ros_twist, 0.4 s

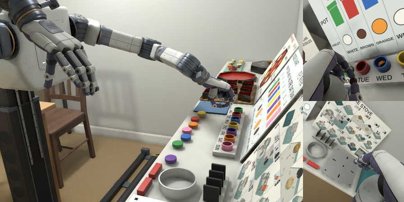R 460 -333 301, 0 0 -100, 100 0 0, 96, tips 15 -12 123, 21 106 124, 4 106 125, -13 107 122, -28 104 102. L 693 263 53, 17 5 -98, -88 -44 -17, 4, tips 18 -33 106, 18 -59 108, 6 -44 68, -10 -41 60, -21 -41 54. Base. Camera 848 -796 459, -38 87 -33, 92 38 -5

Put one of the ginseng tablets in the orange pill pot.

right_twist: {linear: {x: 0.000, y: 0.000, z: 0.000}, angular: {x: 0.00, y: 0.00, z: 0.00}}
right_gripper: {position: 0.096}
right_thumb: {thumb_x: 0.000, thumb_y: 0.000, thumb_z: 0.000}
right_index: {index_x: 0.000, index_y: 0.000, index_z: 0.000}
right_middle: {middle_x: 0.000, middle_y: 0.000, middle_z: 0.000}
right_ring: {ring_x: 0.000, ring_y: 0.000, ring_z: 0.000}
right_little: {little_x: 0.000, little_y: 0.000, little_z: 0.000}
left_twist: {linear: {x: 0.061, y: -0.211, z: 0.001}, angular: {x: 0.10, y: -0.25, z: -0.44}}
left_gripper: {position: 0.001}
left_thumb: {thumb_x: 0.000, thumb_y: 0.000, thumb_z: 0.000}
left_index: {index_x: 0.000, index_y: 0.000, index_z: 0.000}
left_middle: {middle_x: 0.000, middle_y: 0.000, middle_z: 0.000}
left_ring: {ring_x: 0.000, ring_y: 0.000, ring_z: 0.000}
left_little: {little_x: 0.000, little_y: 0.000, little_z: 0.000}
cmd_vel: {linear: {x: 0.000, y: 0.000}, angular: {z: 0.000}}
